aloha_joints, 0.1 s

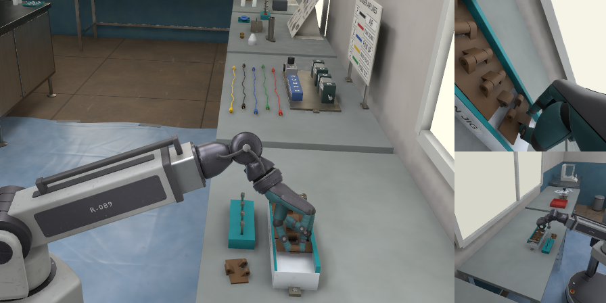R joints 50 107 31 -29 -73 2, 353 -510 950, -38 -23 -90, 48 -88 2, 0, tips 15 35 122, 16 63 122, 7 33 71, -8 28 64, -17 31 56. Torso joints 479. Base. Camera -465 -793 1583, 78 44 -44, 50 -86 4
[0.872, 1.875, 0.031, -0.507, -1.268, 0.042, 0.00, 0.015, 0.035, 0.122, 0.016, 0.063, 0.122, 0.007, 0.033, 0.071, -0.008, 0.028, 0.064, -0.017, 0.031, 0.056, 0.479, 0.000, 0.000, 0.000]

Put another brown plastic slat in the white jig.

[0.871, 1.866, 0.030, -0.507, -1.260, 0.048, 0.00, 0.017, 0.049, 0.116, 0.018, 0.048, 0.118, 0.007, 0.032, 0.071, -0.008, 0.029, 0.063, -0.017, 0.031, 0.057, 0.479, 0.000, 0.000, 0.000]
